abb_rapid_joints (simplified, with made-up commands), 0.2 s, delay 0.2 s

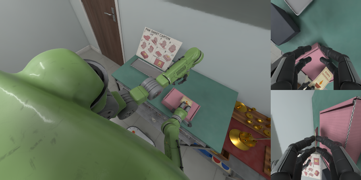R joints -38 -44 39 101 105 56 51, 485 -91 937, 95 -8 -31, -31 3 -95, 0, tips 19 -7 146, 18 5 146, -18 5 146, -18 -6 146. L joints -15 29 40 40 126 140 -80, 616 54 956, 0 0 -100, 76 -65 0, 24, tips 19 20 147, 18 -20 147, -18 -20 147, -18 20 146. Torso joints 729. Base. Camera 85 43 1559, 38 31 -87, 64 -77 0
T_ROB_R: MoveAbsJ [-37.8,-44.4,38.6,101.0,104.8,56.2,50.5], v10, fine, tool0;
T_ROB_R: g_MoveTo 0.0;
T_ROB_R: Set_thumb [18.6,-6.7,145.8];
T_ROB_R: Set_index [18.4,5.1,146.0];
T_ROB_R: Set_middle [-18.4,5.3,146.5];
T_ROB_R: Set_ring [-18.4,-6.3,146.4];
T_ROB_L: MoveAbsJ [-15.0,29.4,39.7,40.1,125.7,140.5,-80.0], v10, fine, tool0;
T_ROB_L: g_MoveTo 23.5;
T_ROB_L: Set_thumb [18.8,19.7,146.7];
T_ROB_L: Set_index [18.4,-19.9,146.6];
T_ROB_L: Set_middle [-18.4,-20.0,146.6];
T_ROB_L: Set_ring [-18.4,19.8,146.5];
Set_torso [729.1];
Set_base [0.0,0.0,0.0];

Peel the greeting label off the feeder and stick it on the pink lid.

T_ROB_R: MoveAbsJ [-35.1,-45.3,42.5,99.5,115.2,59.0,40.4], v80, fine, tool0;
T_ROB_R: g_MoveTo 0.4;
T_ROB_R: Set_thumb [18.6,0.7,142.1];
T_ROB_R: Set_index [18.4,-6.1,140.0];
T_ROB_R: Set_middle [-18.4,-8.7,139.5];
T_ROB_R: Set_ring [-18.4,7.1,140.0];
T_ROB_L: MoveAbsJ [-21.4,25.3,44.3,39.9,125.2,141.1,-90.5], v200, fine, tool0;
T_ROB_L: g_MoveTo 23.8;
T_ROB_L: Set_thumb [18.8,19.6,146.8];
T_ROB_L: Set_index [18.4,-20.5,146.3];
T_ROB_L: Set_middle [-18.4,-19.7,147.2];
T_ROB_L: Set_ring [-18.4,20.1,147.1];
